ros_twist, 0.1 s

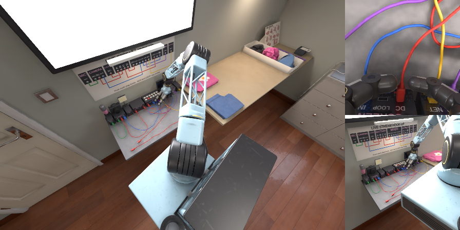R 666 -466 30, 5 5 -100, 12 99 6, 14, tips 0 -20 157, 30 125 157, 0 18 160, -30 125 157. Base. Camera -9 150 995, 41 -42 -81, -72 -69 0

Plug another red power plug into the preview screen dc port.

twist: {linear: {x: -0.011, y: 0.003, z: 0.017}, angular: {x: 0.00, y: 0.00, z: 0.00}}
gripper: {position: 0.013}
thumb: {thumb_x: 0.000, thumb_y: 0.000, thumb_z: 0.000}
index: {index_x: 0.000, index_y: 0.000, index_z: 0.000}
middle: {middle_x: 0.000, middle_y: 0.000, middle_z: 0.000}
ring: {ring_x: 0.000, ring_y: 0.000, ring_z: 0.000}
cmd_vel: {linear: {x: 0.000, y: 0.000}, angular: {z: 0.00}}
